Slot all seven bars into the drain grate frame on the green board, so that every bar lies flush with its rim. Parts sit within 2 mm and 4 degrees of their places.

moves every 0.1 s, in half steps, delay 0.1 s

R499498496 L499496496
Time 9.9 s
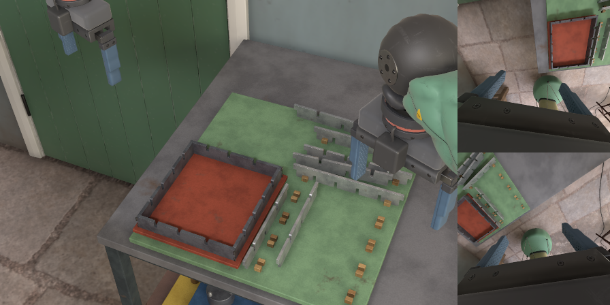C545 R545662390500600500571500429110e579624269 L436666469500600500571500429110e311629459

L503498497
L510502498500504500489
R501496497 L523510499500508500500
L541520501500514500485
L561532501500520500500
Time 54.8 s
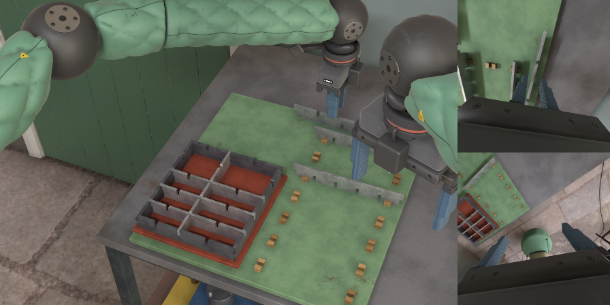C545 R545662389500600500571500429110e579624269 L542727506499600500546500589025e426644457

L497526499
L497522499
L497514499
L497506499
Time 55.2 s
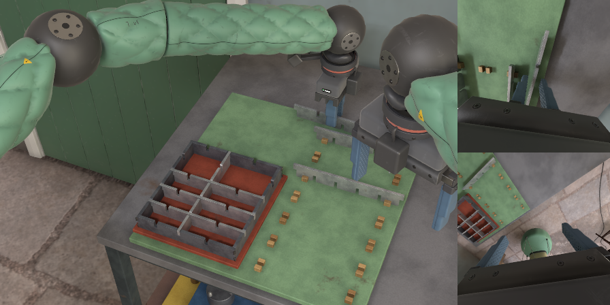C545 R545662389500600500571500429110e579624269 L541734506500600500546500589025e427648457

hold
L497498497
L497498497500500500475
hold
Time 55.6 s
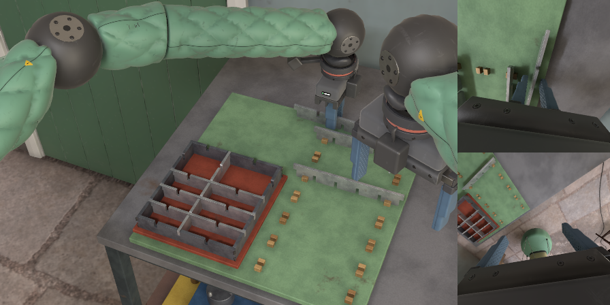C545 R545662389500600500571500429110e579624269 L541735506500600500546500589025e427648457

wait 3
L497496499
hold
hold
L497486499
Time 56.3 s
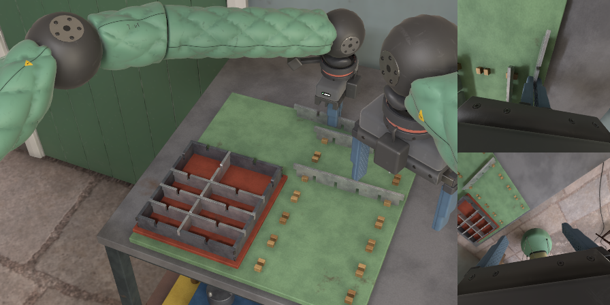C545 R545662389500600500571500429110e579624269 L541735506500600500546500589005e427648457

L497472499
L497448499e521490487
L497428499500502500500
L496428495500506500500
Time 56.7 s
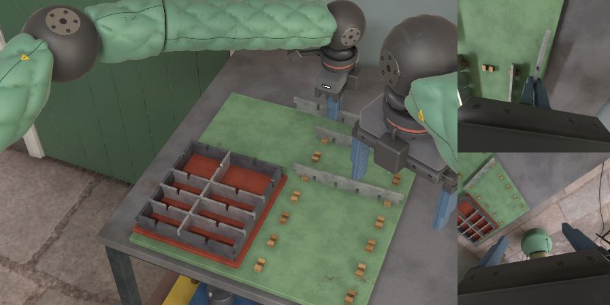C545 R545662389500600500571500429110e579624269 L541730506500600500546500589005e426645457

L488450492500512500500
L483470490500524500500
L476488484500538500500
L468496478500552500500e484506509
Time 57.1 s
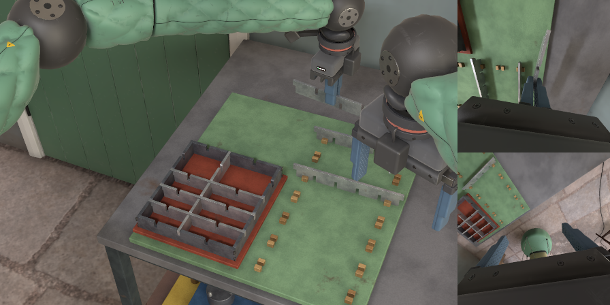C545 R545661389500600500571500429110e579624269 L540719504500600500555500584005e422639459

L459494473500562500500e473504513
L454492471500570500500e465502514
L453496469500572500500e465512516
L453496469498574501500e465514514
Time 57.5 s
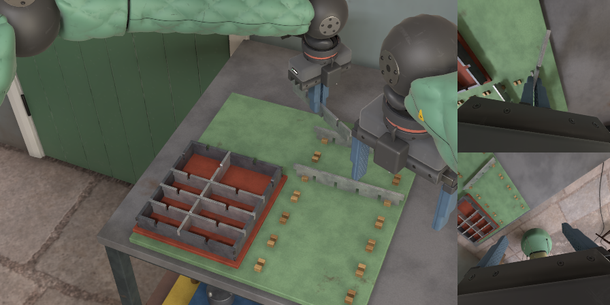C545 R545661389500600500571500429110e579624269 L532719499500600501586500552005e412636463

L453496469498574501500e468510513
L455496468500574500500e468512513
L455496468500574500500e466512512
L453496469498574501500e470510510
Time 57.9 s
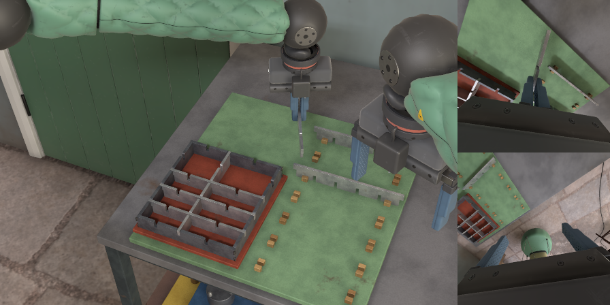C545 R545662389500600500571500429110e579624269 L521719492500600501600500492005e400636466

L453496469499574503500
L454496467501574502500
L452496467500574500500e467514509
L453496469500574500500e471510507
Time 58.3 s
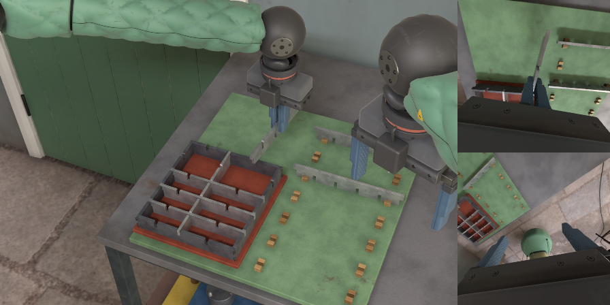C545 R545662389500600500571500429110e579624269 L511719485500600501581500441005e389636469

L454496467498574501500e473512507
L455494468498574501500e473514507
L453496469501576502500e470512506
L454496467501574502500e472512505
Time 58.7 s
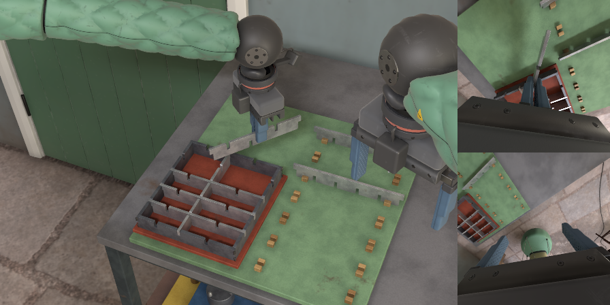C545 R545661389500600500571500429110e579624269 L502719479500600500537500407005e379637471

L455496468500572500500e474512504
L458500470500570500500e475512503
L461506473498564501500e482514503
L469510476498552501500
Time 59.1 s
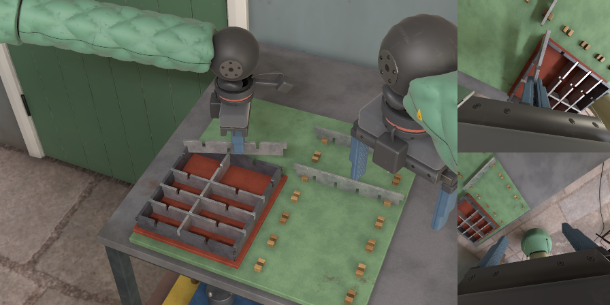C545 R545661389500600500571500429110e579624269 L492720473500600501484501401005e369637472

L475512482500540500500
L484510487501526502500
L491504493501514502500
L498500494
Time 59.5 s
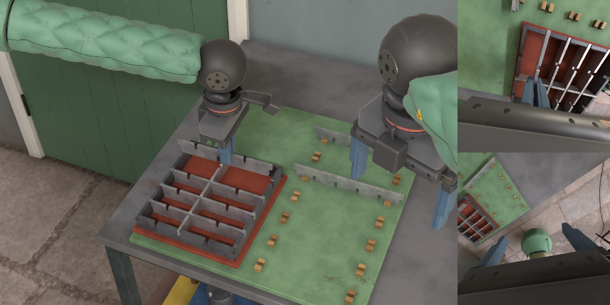C545 R545662390500600500571500429110e579624269 L488723470499600500459500409005e364640472

L499496496500502500500
hold
hold
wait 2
L503496497
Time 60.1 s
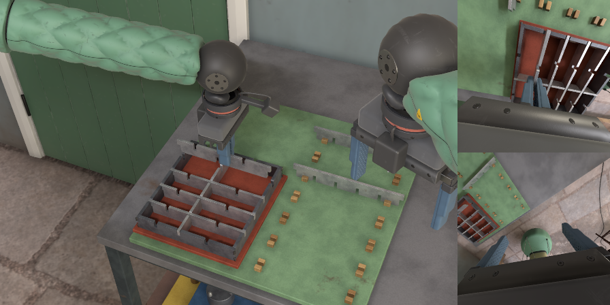C545 R545661390500600500571500429110e579624269 L487723470499600500458500409005e364640472

hold
hold
L500494496
hold
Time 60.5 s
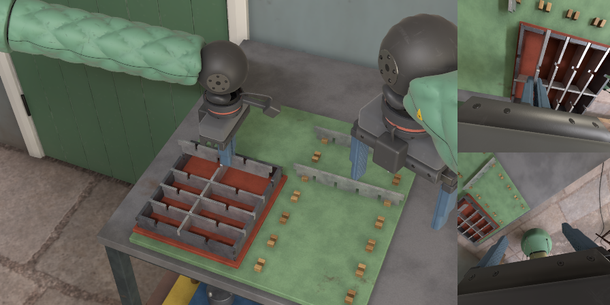C545 R545662390500600500571500429110e579624269 L488723469499600500458500409005e364640472

hold
L499500498
L501504497
L501508497
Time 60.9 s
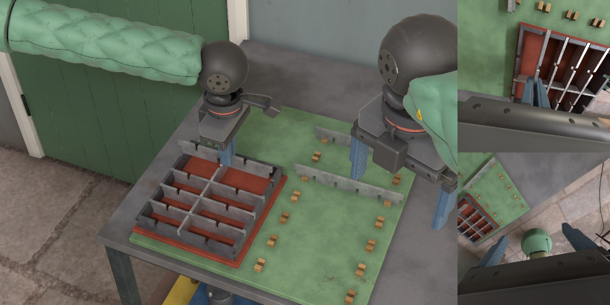C545 R545661389500600500571500429110e579624269 L488723469499600500458500409005e364640472

L501508497
L499512498
L499514498
L499518498e520510501
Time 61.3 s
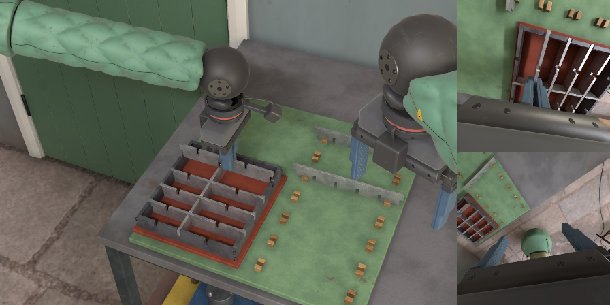C545 R545662390500600500571500429110e579624269 L488727469499600500458500409005e365641472

L499520496
L499516496
L499514498
L499508498
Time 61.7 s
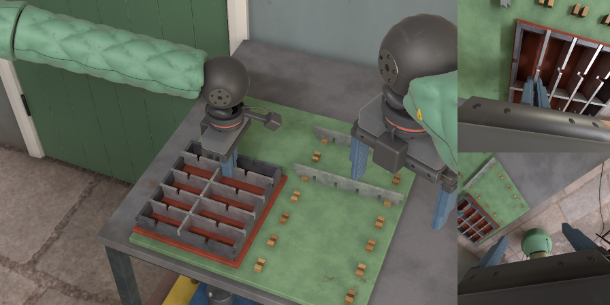C545 R545662389500600500571500429110e579624269 L488731469500600500458500409005e366643472

L499502498
hold
hold
L499498498500500500517
hold
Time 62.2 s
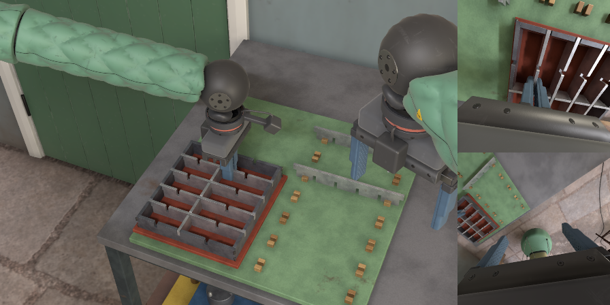C545 R545661389500600500571500429110e579624269 L488733469500600500458500409005e366644472

hold
hold
hold
L499488496
L499480496
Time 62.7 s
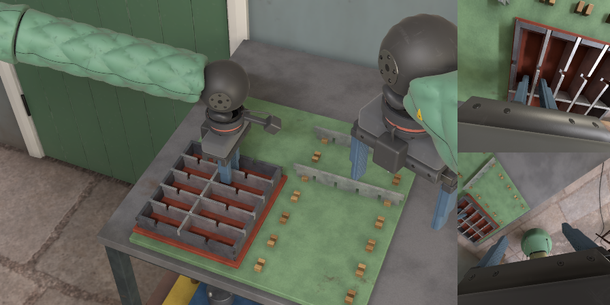C545 R545662390500600500571500429110e579624269 L488733469500600500458500409022e366644472

L501466497
L504456499
L514460497e523484497
L526472494
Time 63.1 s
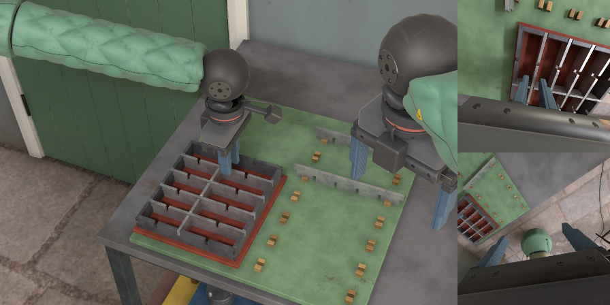C545 R545661389500600500571500429110e579624269 L489726469500600500458500409022e365642472

L548484490
L568494488
L589496486
L605496484502500499503e621508484
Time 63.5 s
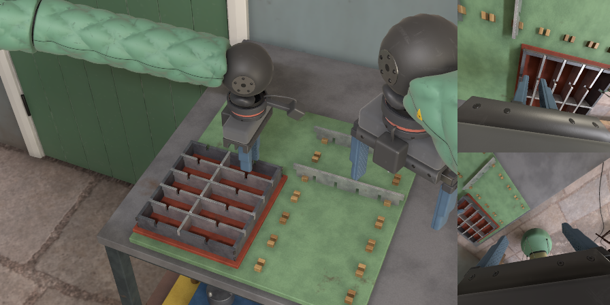C545 R545662389500600500570500429110e579624269 L501724467500600500458500409022e375640472

L612498483e625508478
L616496482e629514472
L609498482e621522469
L597500485e610524467
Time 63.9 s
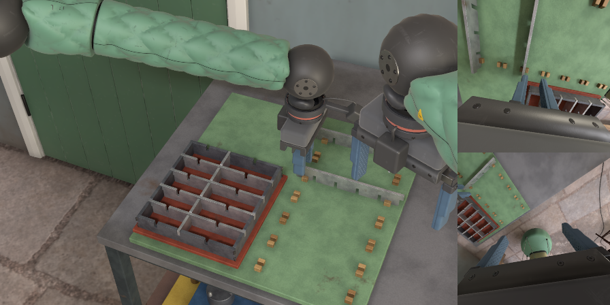C545 R545662389500600500571500429110e579624269 L525724464499600500458500409025e398640467

L579504488e593526469
L557506492e571524474
L536504494e548522481
L518500497e533516487
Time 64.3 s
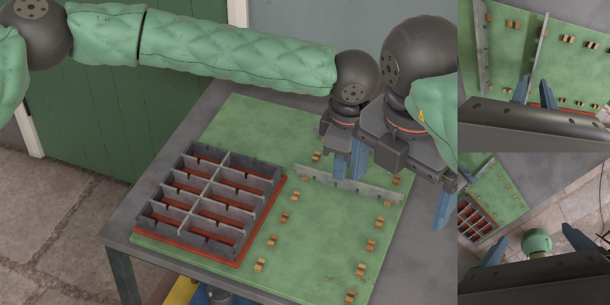C545 R545662389500600500571500429110e579624269 L541726462499600500458500409025e416643462

L506498500
L500498500
hold
hold
hold
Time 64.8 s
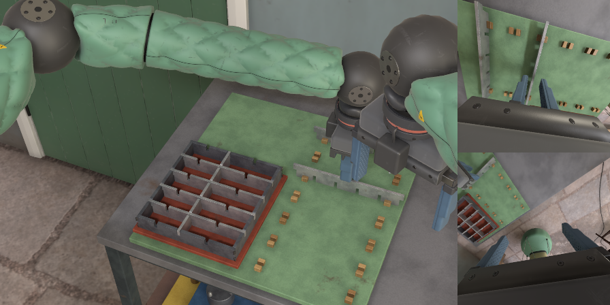C545 R545662389500600500570500429110e579624269 L543726462500600501458500409025e419643461

hold
L496496501
L494496502
hold
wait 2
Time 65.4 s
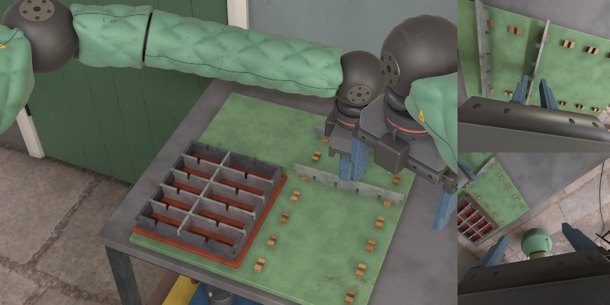C545 R545662389500600500571500429110e579624269 L543726462500600501458500409025e418643461

L497506499
L498514501
L496522501
L496526500499498498500
L497526499
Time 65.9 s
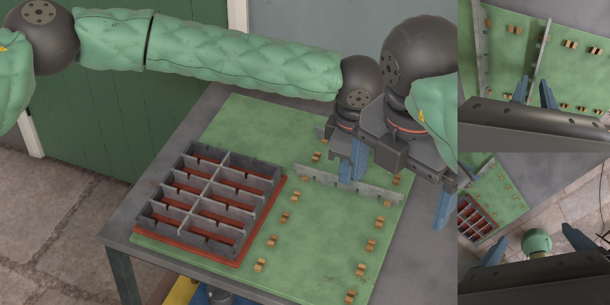C545 R545662389500600500571500429110e579624269 L543729462500600501458500409025e418645461

L497522499500500500500
L499514498
L497506499
L497502499
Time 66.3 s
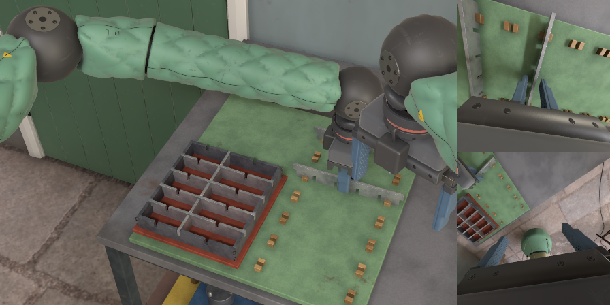C545 R545662389500600500571500429110e579624269 L543734462500600500458500409025e419648461

hold
L498498501500500500475
L498496501
hold
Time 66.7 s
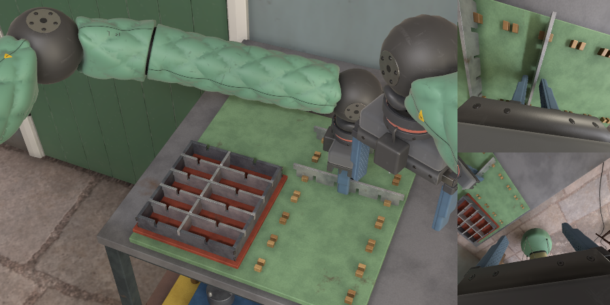C545 R545662389500600500571500429110e579624269 L543735462500600500458500409025e419649461

hold
hold
hold
L497488499
L497474499e510496494
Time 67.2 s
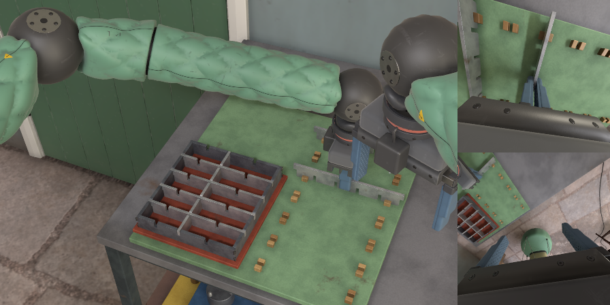C545 R545662389500600500571500429110e579624269 L543735462500600500458500409005e419649461

L497452499e510484494
L497434499e510480494
L491432499500496500500e503482497
L480446499500490500500e494486500
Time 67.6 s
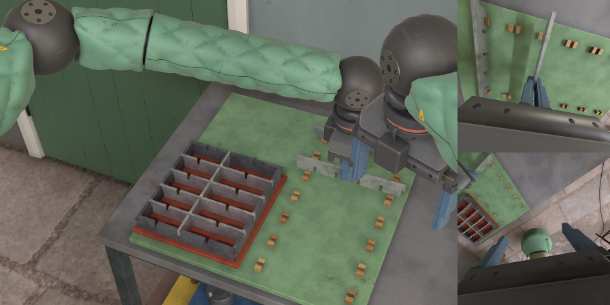C545 R545661389500600500571500429110e579624269 L543727462500600500458500409005e418643461

L463466500500480500500
L444484501500468500500
L421494501500454500500
L403496500499444498500e423492524
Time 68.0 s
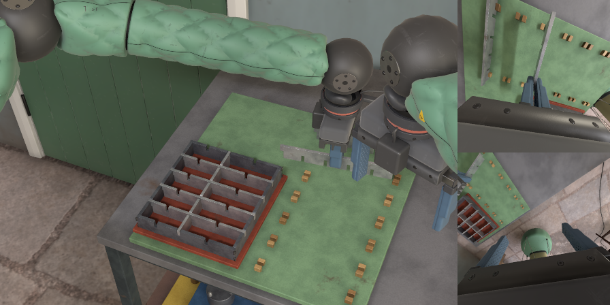C545 R545662389500600500571500429110e579624269 L535720462500600501472501404005e410639464

L388496500497436499500e413490524
L383494497498432501500e409494521
L376496498498428501500e400496519
L378498497498430501500e400498514
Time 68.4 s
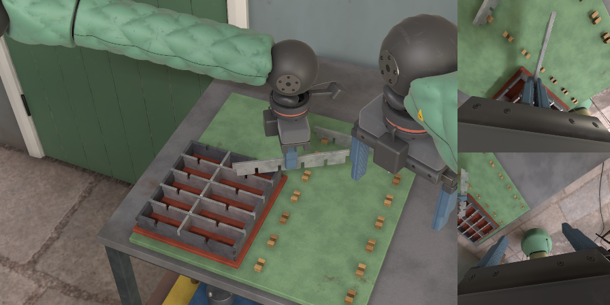C545 R545661389500600500571500429110e579624269 L516719462501600500511500401005e389635469

L381498498498430501500e400500510
L383498499500430500500e405504506
L388502500501432502500e406508503
L397506496498440501500e416512499
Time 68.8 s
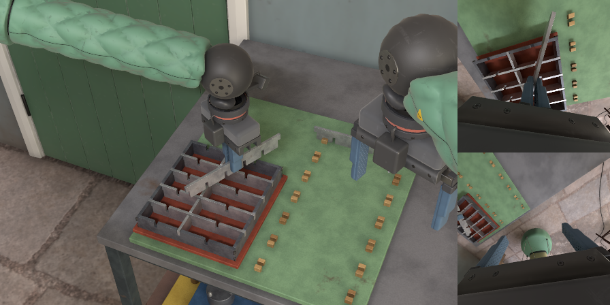C545 R545662389500600500571500429110e579624269 L488720462501600500565500424005e364633471

L417510497498452501500e435514498
L437512499500462500500e452514498
L461508499501476502500
L480504497501488502500
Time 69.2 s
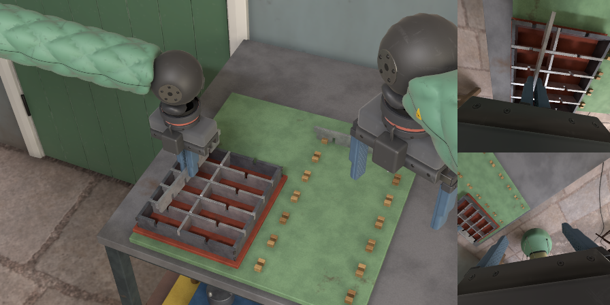C545 R545661390500600500571500429110e579624269 L469722462501600500588499453005e346635470

L492500497
L497498497
L499496498500500500500
L499494498
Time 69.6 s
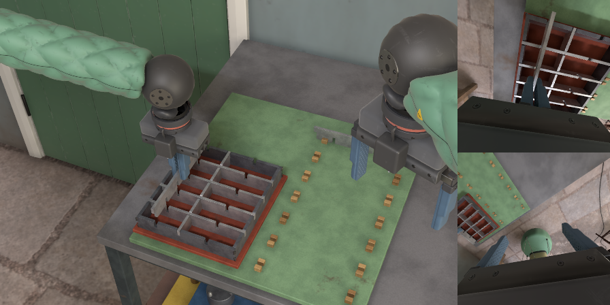C545 R545662390500600500571500429110e579624269 L467724462500600500591500458005e344636470

hold
hold
L503494497
L504494494
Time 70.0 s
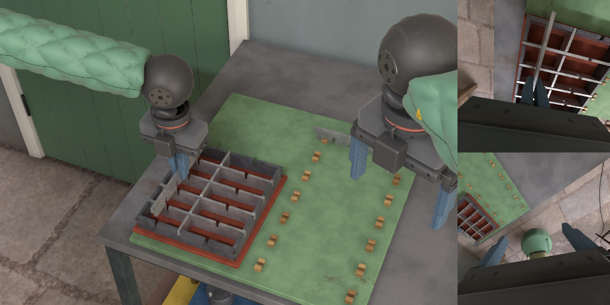C545 R545661390500600500571500429110e579624269 L466724462500600500591500458005e344636470

hold
hold
L499496498
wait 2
L499500498
L499504496
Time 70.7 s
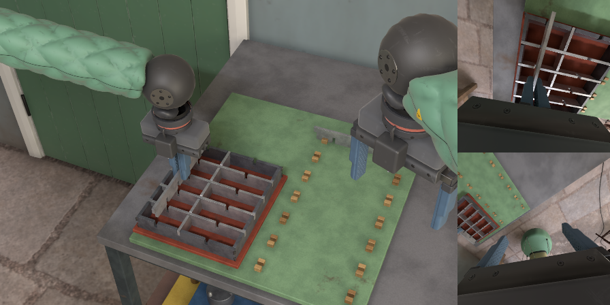C545 R545661390500600500571500429110e579624269 L467724461500600500591500458005e344636470

L499508496
L499510498
L499512498
L501514497
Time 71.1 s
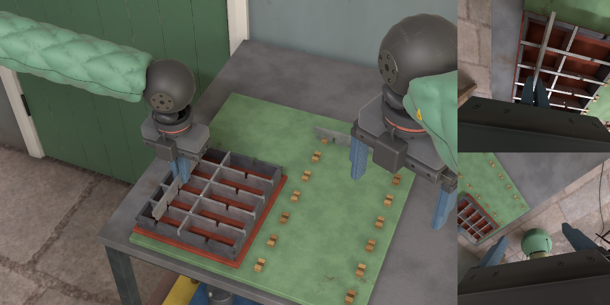C545 R545661390500600500571500429110e579624269 L467726461500600500591500458005e345637470

L501518497
L499520498
L499516498
L499512498e520504503
